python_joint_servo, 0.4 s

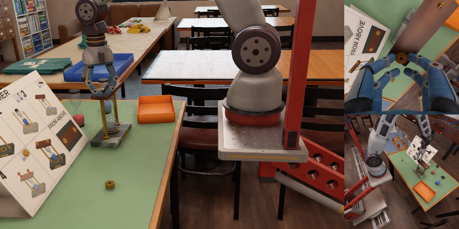R joints 8 25 117 0 38 138, 732 -70 986, 0 0 -100, -83 -56 0, 23, tips 19 -19 146, 18 19 146, -18 12 145, -18 -11 144. Torso joints 459. Base. Camera 369 939 1337, 12 -91 -39, -99 -12 -3
arm.servo_j([0.145, 0.432, 2.040, -0.002, 0.670, 2.406])
arm.gripper.move(0.023)
arm.move_thumb(0.019, -0.019, 0.146)
arm.move_index(0.018, 0.019, 0.146)
arm.move_middle(-0.018, 0.012, 0.145)
arm.move_ring(-0.018, -0.011, 0.144)
torso.move(0.459)
base.move(0.000, 0.000, 0.000)

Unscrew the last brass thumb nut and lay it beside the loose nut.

arm.servo_j([0.178, 0.421, 2.059, 0.000, 0.660, 1.437])
arm.gripper.move(0.008)
arm.move_thumb(0.019, -0.015, 0.145)
arm.move_index(0.018, 0.014, 0.145)
arm.move_middle(-0.018, 0.011, 0.145)
